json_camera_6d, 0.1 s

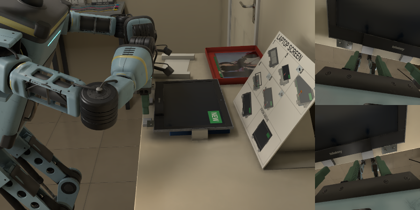R -39 6 1307, 5 89 45, -1 45 -89, 50. L -36 -65 1450, 6 89 44, 0 44 -90, 50. Base. Camera 657, -5 -89 -45
{"right": {"position": [-0.039, 0.006, 1.307], "rotation": [0.999, -0.037, -0.033, -0.013, 0.448, -0.894], "gripper": 0.050}, "left": {"position": [-0.036, -0.065, 1.450], "rotation": [0.998, -0.057, -0.029, -0.001, 0.444, -0.896], "gripper": 0.050}, "base": [0.000, 0.000, 0.000]}

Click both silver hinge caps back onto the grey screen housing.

{"right": {"position": [-0.038, 0.022, 1.315], "rotation": [0.999, -0.038, -0.031, -0.010, 0.448, -0.894], "gripper": 0.050}, "left": {"position": [-0.034, -0.049, 1.458], "rotation": [0.998, -0.053, -0.037, -0.009, 0.444, -0.896], "gripper": 0.050}, "base": [0.000, 0.000, 0.000]}
